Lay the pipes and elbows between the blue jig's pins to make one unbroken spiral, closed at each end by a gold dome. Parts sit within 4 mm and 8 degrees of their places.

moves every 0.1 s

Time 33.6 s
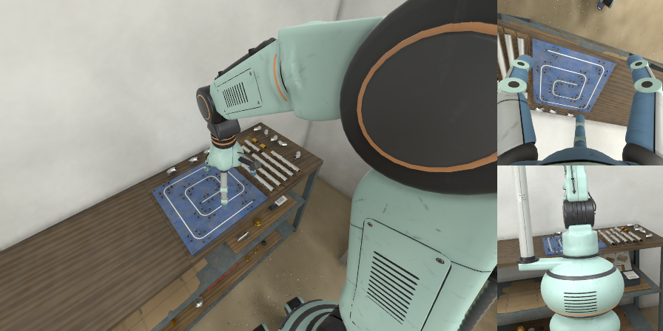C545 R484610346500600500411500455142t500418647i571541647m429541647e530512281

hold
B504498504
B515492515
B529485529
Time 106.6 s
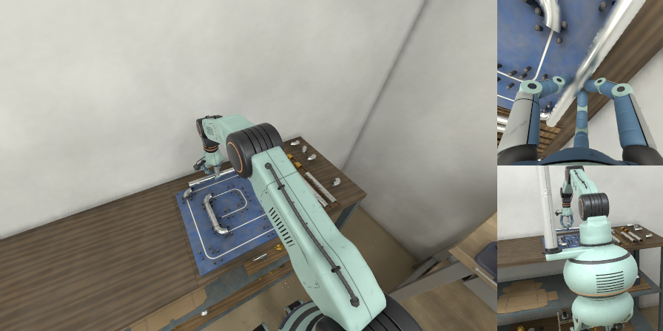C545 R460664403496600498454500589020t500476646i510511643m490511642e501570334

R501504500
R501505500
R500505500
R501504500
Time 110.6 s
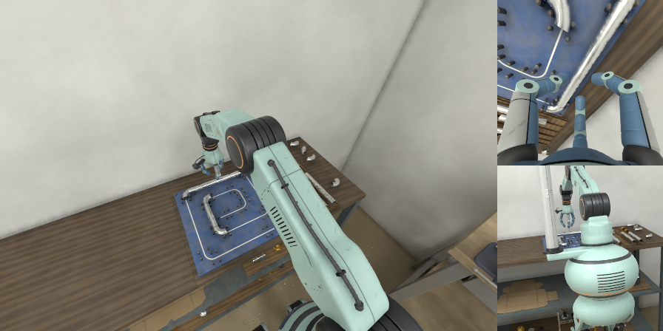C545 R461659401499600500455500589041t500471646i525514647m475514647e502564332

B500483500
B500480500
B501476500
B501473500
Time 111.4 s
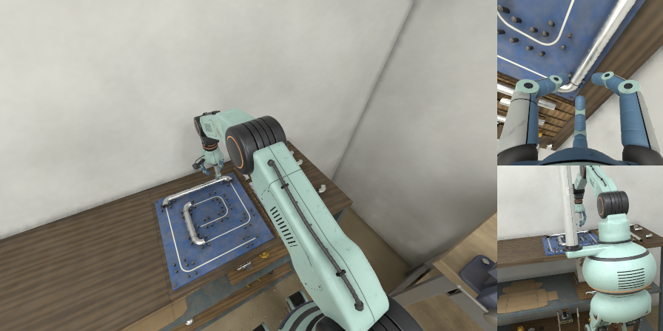C545 R461659401499600500455500589041t500471646i525514647m475514647e502564332

B501463500
B500462500
B500461500
B501462500
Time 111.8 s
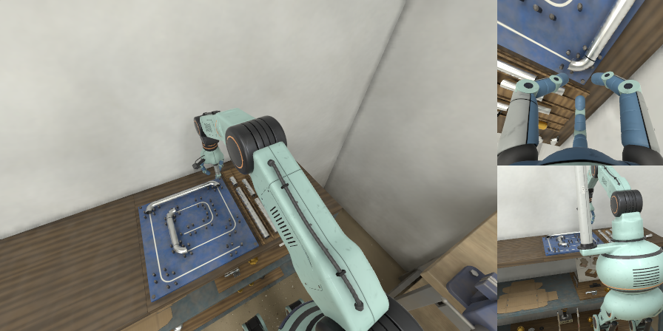C545 R461659401499600500455500589041t500471646i525514647m475514647e502564332

B501463500
B500463500
B500464501
B500466501
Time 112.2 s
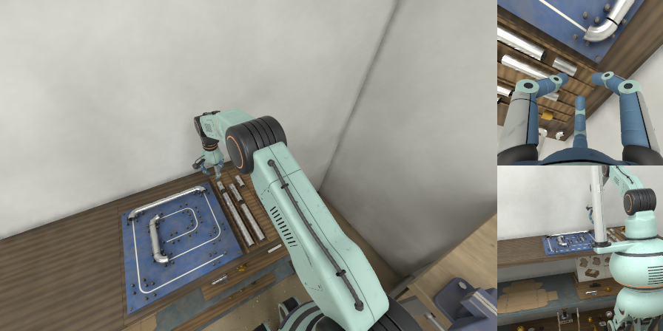C545 R461659401499600500455500589041t500471646i525514647m475514647e502564332

B501468500
B501469500
B500472500
B500475500
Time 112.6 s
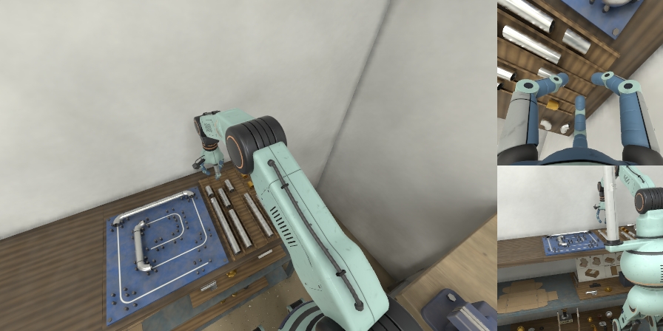C545 R461659401499600500455500589041t500471646i525514647m475514647e502564331

B500478500
B500482500
B500485500
B500489500
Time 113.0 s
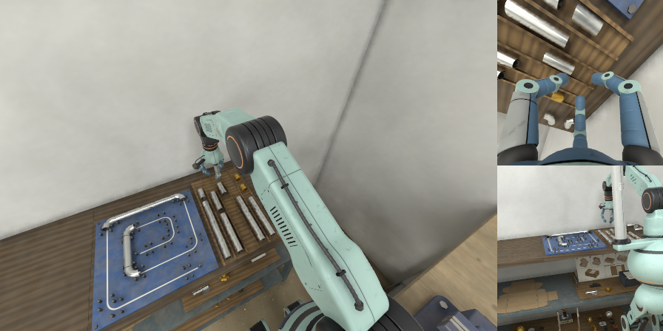C545 R461659401499600500455500589041t500471646i525514647m475514647e502564331

B500492500
hold
hold
hold
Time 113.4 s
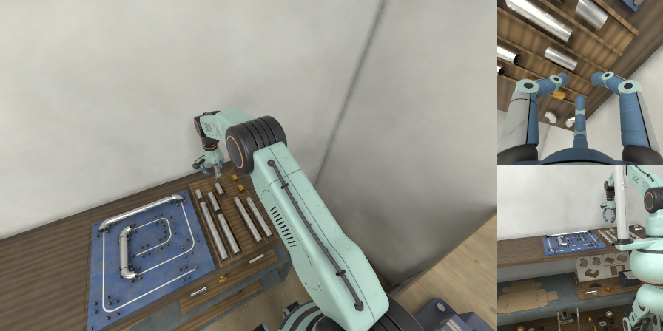C545 R461659401499600500455500589041t500471646i525514647m475514647e502564331

R506500506501500500500t500497501i503502500m497501500
R514501514502501500500
R521502522502501501500
R526503528503501501500t500499500m499501500
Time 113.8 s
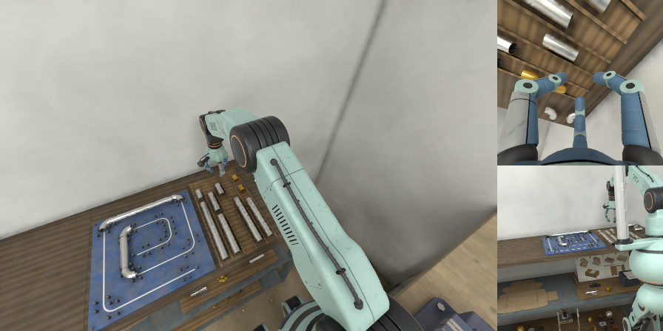C545 R466659407498600502456498590046t500469647i527516647m473515647e504565334

R531503533504502501500
R534503536504502501500
R536504537504502501500
R536506537505502501500
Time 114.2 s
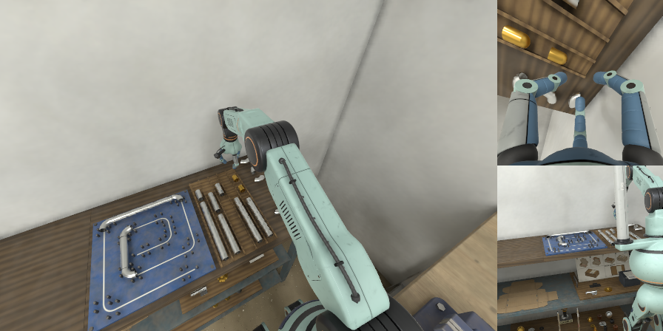C545 R481661422497600507458492591047t500468647i528516647m473516647e512572340

R532510534505502501500
R528515530504502500500
R520515522503501500500
R512511514
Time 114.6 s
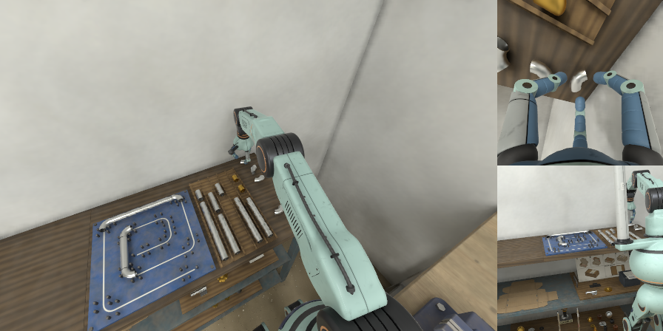C545 R493666434496599512461487591047t500468647i528516647m473516647e518584345

R506505506501501500500
hold
R500500500501500500500
hold
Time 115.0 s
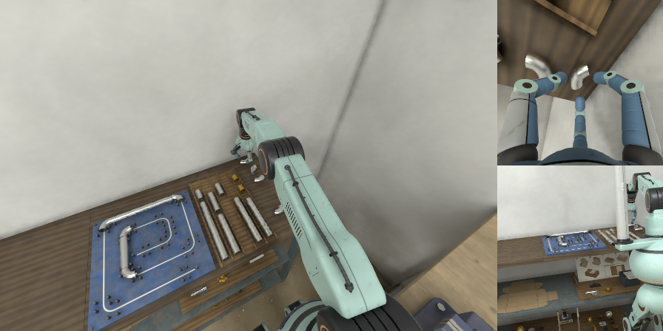C545 R494667436496599514461486591047t500468647i528516647m473516647e519586346

hold
R500506501
R500511501
R500514500
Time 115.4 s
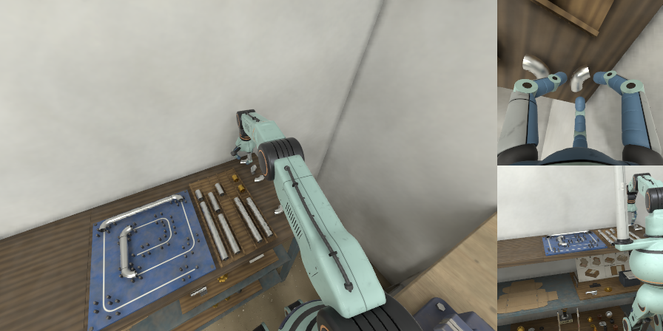C545 R495670436496599514461486591047t500468647i528516647m473516647e519588346

R499513501
R500512500
R500509500
R500505500
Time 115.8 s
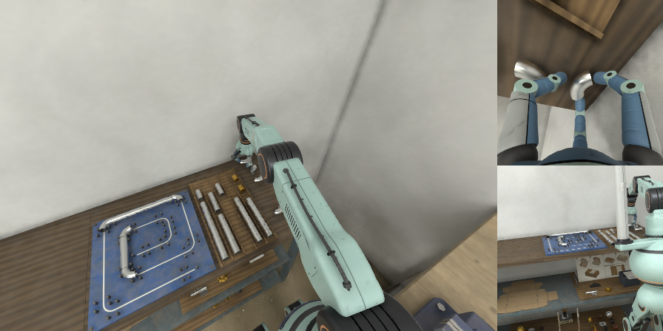C545 R494675437496599514461486591047t500468647i528516647m473516647e519592347

R500503500
R500502500
hold
hold
Rt500506500i494497500m505497500
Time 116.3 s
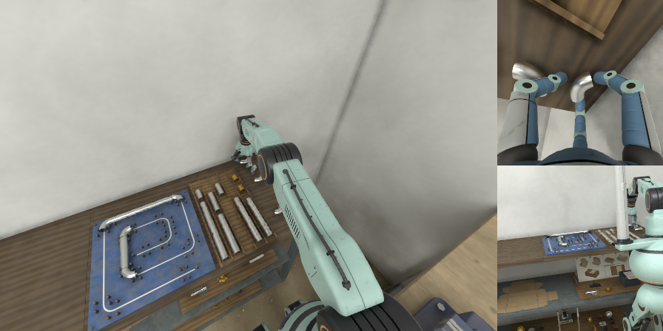C545 R494676437496599514461486591047t500469647i528516647m473516647e519592347

Rt500512500i489494500m510494500
Rt500512500i489493500m510494500
Rt500512500i489493500m511494500
Rt500501499i497498498m503499498
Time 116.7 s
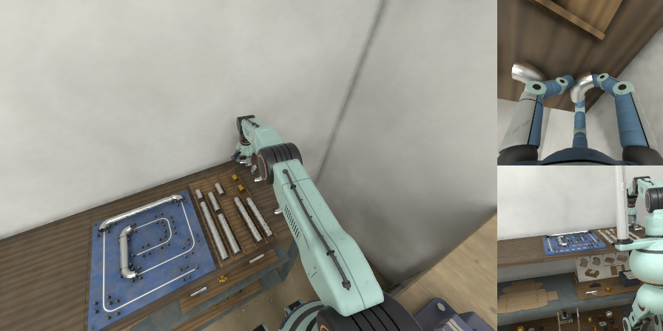C545 R494676437496599514461486591026t500481647i519510648m481511648e519593347

Rt500502498i494497496m506497496
Rt500505496i490495493m510495493
Rm510495495
Rt500505497
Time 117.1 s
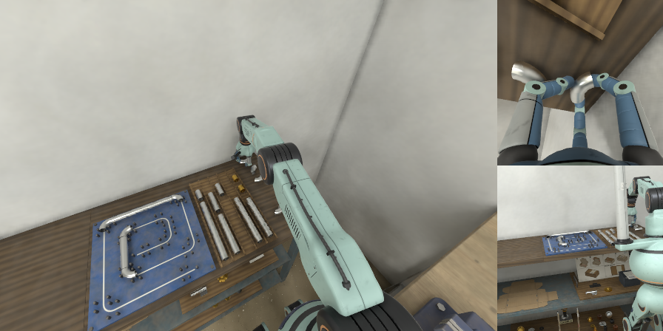C545 R494676437496599514461486591025t500481646i519510646m481510646e519593347

hold
R500501500
hold
hold
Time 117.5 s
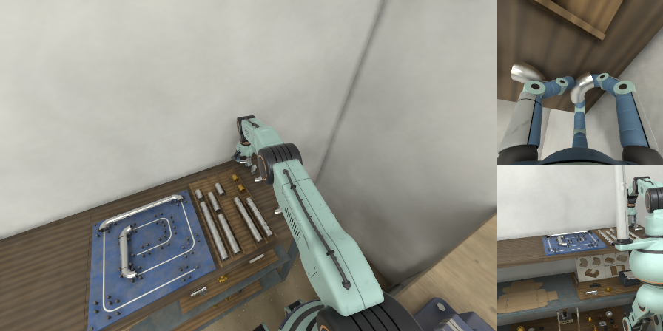C545 R494676437496599514461486591025t500481645i519510646m481510646e519593347

hold
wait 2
R500494500
R500488499
R499482497
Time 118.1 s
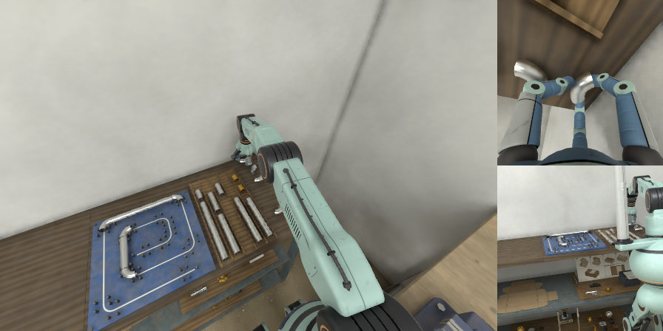C545 R494674436496599514461486591025t500481645i519510646m481510646e519590347

R496478495500499500500
R490476487499496500500
R485477478499494499500
R480483469499493499500
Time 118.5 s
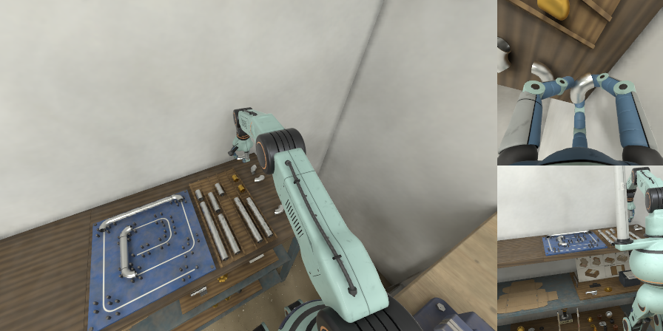C545 R490664431496599513456486589025t500481645i519510646m481510646e517577343

R475491463499492499500
R472497459499490499500
R470499457499489500500
R470499457498490500500
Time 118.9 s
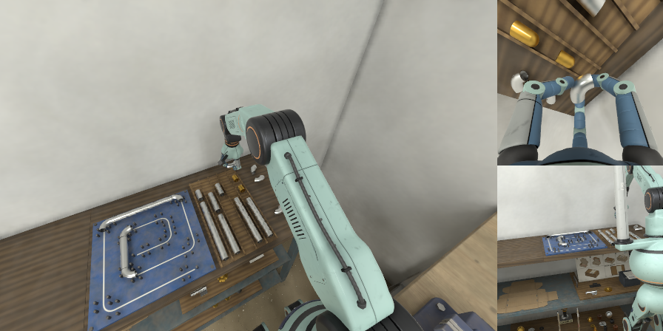C545 R479662413495599512444487582025t500481645i519510646m481510646e511561335

R470499456498490499500
R470500455499489499500
R470500456499489500500
R470500456498490500500
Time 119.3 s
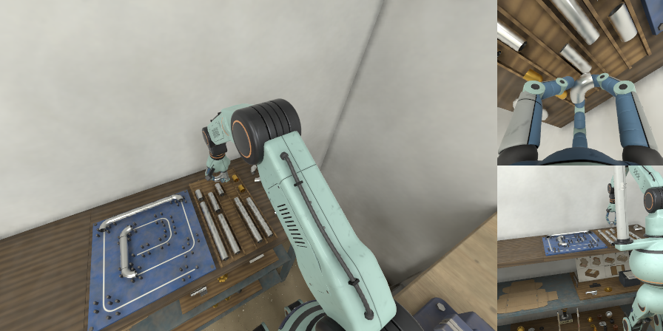C545 R465662394494599510432489572025t500481645i519510646m481510646e505551326

R470500456498490499500
R470500457499489499500
R470500457499489500500
R470499456498490500500
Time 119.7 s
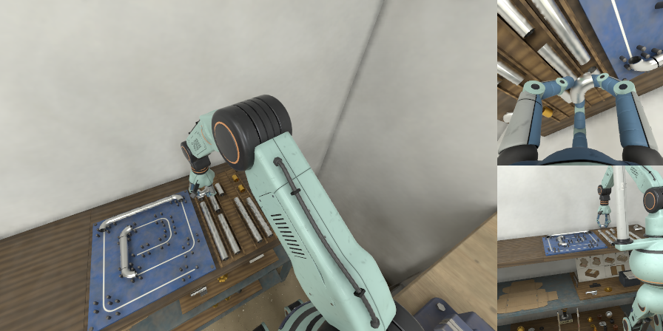C545 R452662374494600507421491560025t500481645i519510646m481510646e499546317

R471500457498490500500
R470502457499489500500
R470503457499489500500
R470505457499490501500
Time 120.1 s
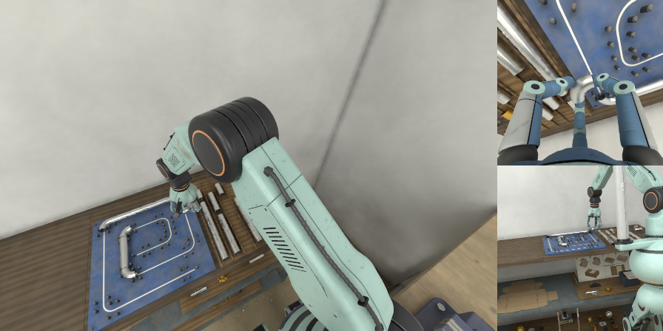C545 R439663355494600505412492547025t500481645i519510646m481510646e492544309

R471506458499490501500
R474507461499491500500
R478506467499492500500
R483505475499494501500
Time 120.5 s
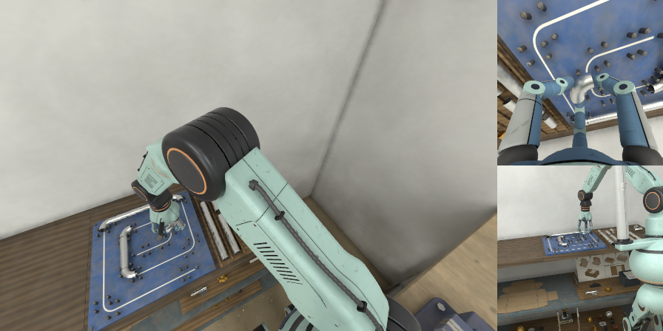C545 R427665338493600503406492534025t500481645i519510646m481510646e485544303

R489503485499496501500
R495502493
hold
hold
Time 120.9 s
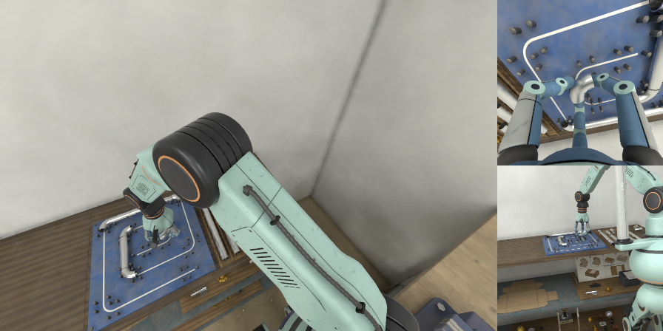C545 R424667334492600502405492531025t500481645i519510646m481510646e484545301

hold
hold
R500504500
R500509500500500501500
R501512500
